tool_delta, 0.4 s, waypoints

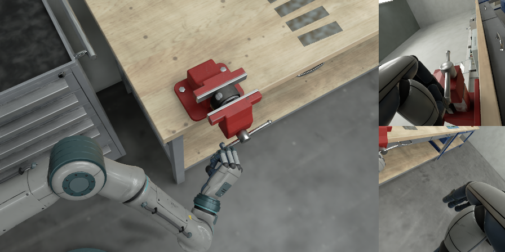R 115 616 -85, 0 100 0, 78 0 63, 93, tips 15 -10 122, 21 103 119, 4 105 123, -13 105 119, -28 101 98. L 84 836 281, -16 17 97, -84 49 -23, 0, tips 21 -45 80, 17 -51 120, 6 -36 86, -9 -31 78, -20 -32 71. Camera 1778, 0 93 37, 100 0 0

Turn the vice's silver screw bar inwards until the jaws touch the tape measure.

R500501500 L563483525500501501500t500500499i500502500m500500500r500500500l500500500
